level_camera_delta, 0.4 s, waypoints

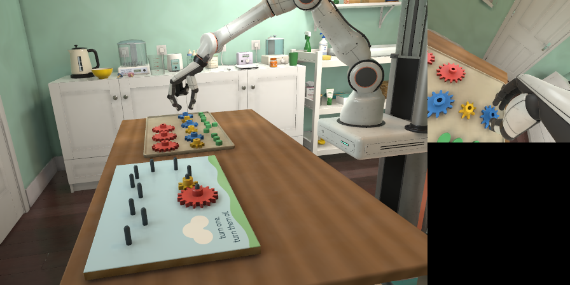R -143 288 1406, 1 100 0, -100 1 9, 31, tips 21 40 177, 34 92 178, 9 93 178, -14 57 94, -30 55 85. Base. Camera 348, -2 31 95, 100 5 0

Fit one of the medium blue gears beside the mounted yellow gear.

R501524500500500501500t500499500m500500500r500500500l500500500
